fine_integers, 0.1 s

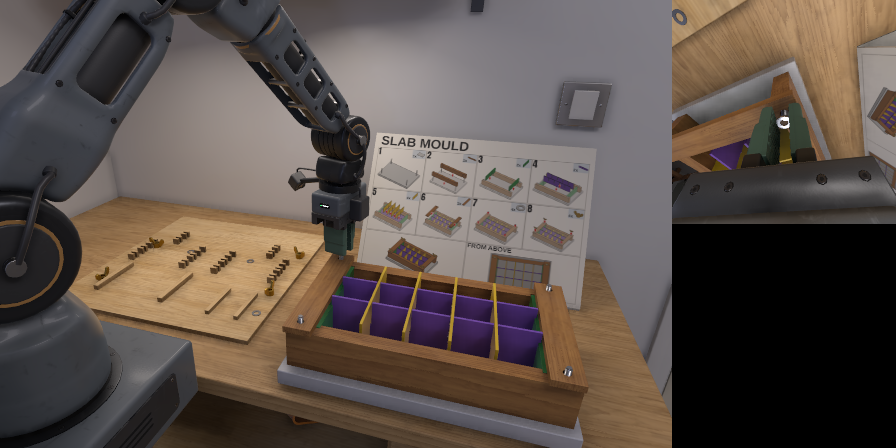R 480 -199 122, 0 0 -100, 98 -22 0, 14. Base. Camera -201 -400 463, 88 27 -39, 30 -96 1
48022,-19888,12235,24521,19588,-24,1385,0,0,0

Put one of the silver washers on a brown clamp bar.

48038,-19964,12086,24521,19588,-22,0,0,0,1
